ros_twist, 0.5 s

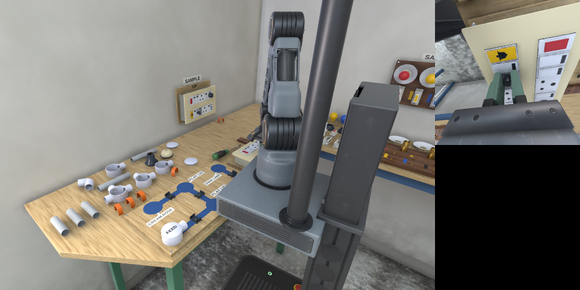R 193 -227 83, 0 -1 -100, 99 -13 0, 16. Base. Camera -163 720 626, 48 -75 -46, -84 -54 0

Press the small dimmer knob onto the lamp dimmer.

twist: {linear: {x: 0.000, y: 0.000, z: 0.008}, angular: {x: 0.00, y: 0.00, z: 0.00}}
gripper: {position: 0.007}
cmd_vel: {linear: {x: 0.000, y: 0.000}, angular: {z: 0.000}}
